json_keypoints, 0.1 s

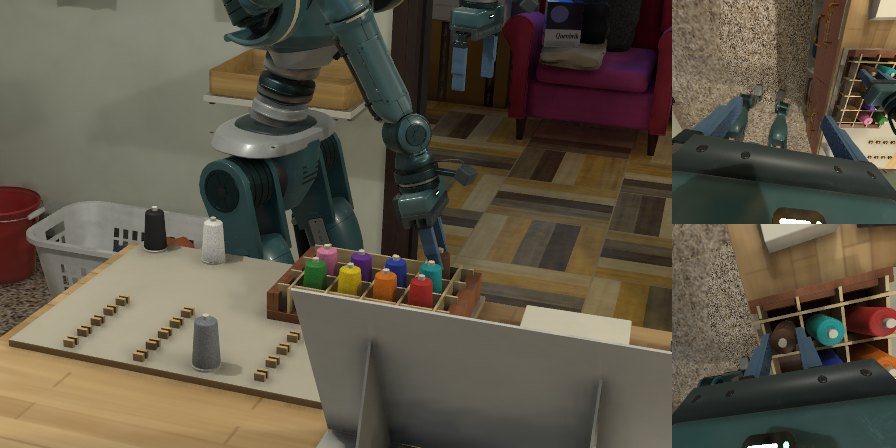R 482 -327 90, 29 7 -95, 21 -98 -1, 33. L 410 -75 323, 0 0 -100, 0 -100 0, 110. Base. Camera 1154 -1819 772, -47 81 -36, 86 51 3
{"right": {"points": [446.6, -335.0, 204.2, 476.2, -300.7, 89.9, 487.4, -352.3, 89.6]}, "left": {"points": [409.8, -75.3, 443.4, 410.0, -140.4, 323.4, 409.7, -10.4, 323.4]}, "base": [0.0, 0.0, 0.000]}

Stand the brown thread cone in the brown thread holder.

{"right": {"points": [446.5, -335.0, 204.4, 474.5, -293.5, 90.2, 488.9, -359.8, 89.8]}, "left": {"points": [409.8, -75.3, 443.5, 410.0, -140.4, 323.5, 409.7, -10.4, 323.5]}, "base": [0.0, -0.1, 0.000]}
